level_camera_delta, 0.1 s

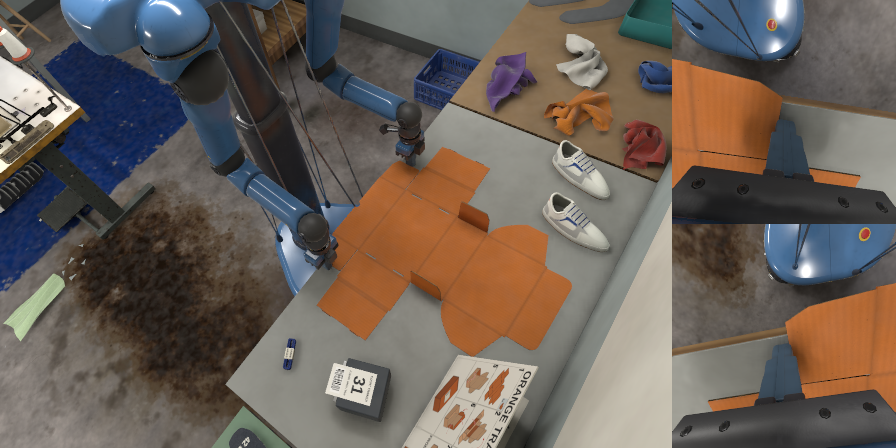R -214 1197 567, -1 100 -1, 62 2 79, 0. L 68 1198 926, 1 100 1, 62 -2 79, 0. Base. Camera 2030, -13 85 50, 99 15 0

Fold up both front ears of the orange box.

R503485504501500499501 L497485495499500501505 B500500500
